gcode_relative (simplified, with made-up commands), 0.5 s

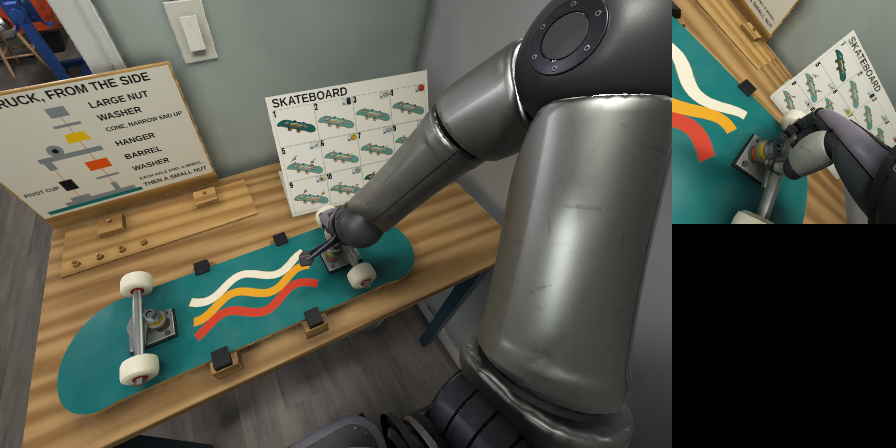R 441 -173 124, -1 0 -100, 99 -10 -1, 15, tips 12 20 104, 13 59 105, 6 37 62, -8 34 55. Base. Head -25 52. Camera 119 -33 637, 56 -26 -79, -42 -91 0

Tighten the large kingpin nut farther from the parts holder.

G91 G1 X-0.1 Y2.0 Z0.3 A0.2 B0.2 C57.1 S15.1
